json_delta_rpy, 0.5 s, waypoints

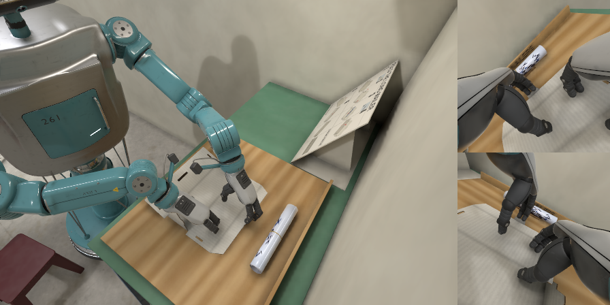R 618 128 28, -2 31 -95, 98 19 4, 48, tips 15 14 125, 22 78 125, 4 77 125. L 658 210 41, -12 -7 -99, -99 -11 13, 73, tips 15 -4 124, 21 -91 125, 4 -93 125. Camera 897 -84 673, -47 49 -73, 69 72 4

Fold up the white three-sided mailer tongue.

{"right": {"position": {"x": -1.6, "y": -0.3, "z": -13.0}, "rotation": {"roll": -0.3, "pitch": 0.9, "yaw": 0.0}, "grip": 0.49, "thumb": {"thumb_x": -1.3, "thumb_y": 3.5, "thumb_z": -0.6}, "index": {"index_x": 0.0, "index_y": -0.6, "index_z": -0.1}, "middle": {"middle_x": -1.0, "middle_y": 5.0, "middle_z": 3.0}}, "left": {"position": {"x": -8.4, "y": -1.1, "z": -12.9}, "rotation": {"roll": 0.0, "pitch": 0.7, "yaw": 0.0}, "grip": 0.71, "thumb": {"thumb_x": 0.1, "thumb_y": -0.2, "thumb_z": 0.0}, "index": {"index_x": -0.1, "index_y": 2.6, "index_z": 0.2}, "middle": {"middle_x": 0.0, "middle_y": 6.5, "middle_z": 0.4}}}
